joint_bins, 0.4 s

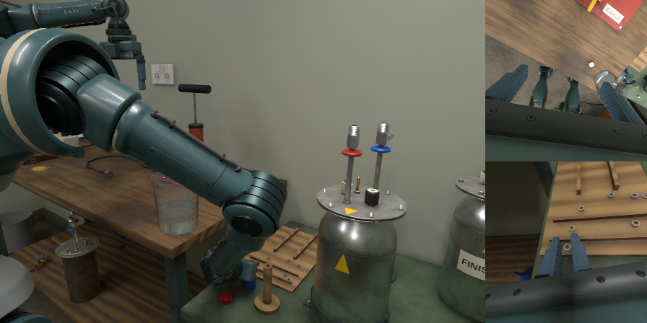R joints 22 58 -83 88 -47 -45 -50, 432 -372 683, 85 -10 -51, -11 -99 1, 16. L joints 118 12 -97 72 -63 98 -120, 484 27 1175, 0 0 -100, 0 -100 0, 110. Torso joints 415. Base. Camera -317 -609 1231, 91 31 -29, 32 -95 0

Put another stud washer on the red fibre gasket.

131 127 124 127 127 126 131 4 128 128 128 128 128 128 128 255 128 128 128 128
